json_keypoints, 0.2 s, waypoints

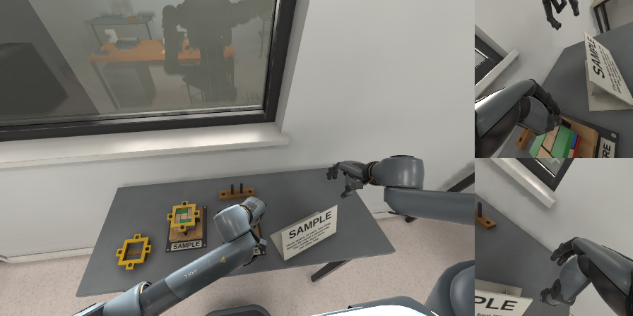R 449 -406 994, -1 1 -100, 100 -1 -1, 62, tips 16 8 123, 27 86 125, 6 86 125, -13 40 66. L 407 -113 898, 6 -5 -100, -76 65 -8, 0, tips 17 -38 123, 24 -54 124, 6 -56 124, -13 -42 57. Base. Camera 130 -11 1516, 68 -9 -72, -13 -99 0
{"right": {"points": [449.4, -406.4, 1113.5, 407.9, -405.3, 993.8, 489.6, -405.8, 993.3], "thumb": [16.4, 7.6, 123.4], "index": [27.1, 85.6, 124.6], "middle": [5.6, 86.0, 124.6], "ring": [-13.1, 40.2, 66.2]}, "left": {"points": [399.2, -106.6, 1018.0, 398.8, -106.2, 897.6, 414.3, -119.5, 899.3], "thumb": [16.9, -38.2, 122.7], "index": [24.1, -54.2, 124.5], "middle": [5.6, -56.1, 124.2], "ring": [-13.5, -42.1, 56.7]}, "base": [0.0, 0.0, 0.000]}

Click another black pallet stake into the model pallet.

{"right": {"points": [449.1, -406.3, 1113.9, 407.5, -405.2, 994.2, 489.5, -405.7, 993.7], "thumb": [16.5, 7.2, 123.4], "index": [26.9, 86.0, 124.7], "middle": [5.6, 86.8, 124.6], "ring": [-13.4, 40.9, 65.6]}, "left": {"points": [399.3, -106.8, 1020.2, 399.0, -106.5, 899.7, 414.8, -120.1, 901.5], "thumb": [16.9, -36.8, 122.8], "index": [24.1, -55.3, 124.5], "middle": [5.6, -57.2, 124.3], "ring": [-13.2, -41.3, 57.1]}}
